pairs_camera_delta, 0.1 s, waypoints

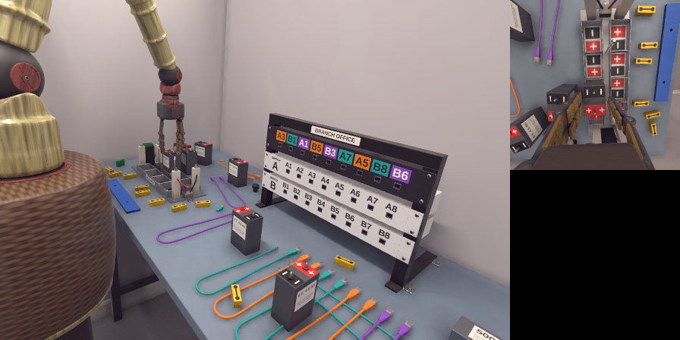R -334 -88 1142, -8 94 33, -77 15 -62, 55. Base. Camera 440, 9 -94 -33

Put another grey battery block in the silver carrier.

position x=+6 y=-20 z=-2 rotation rx=+0.5 ry=-0.3 rz=+0.4 grip=+9 | base forward=+1 left=+0 turn_left=+0.0
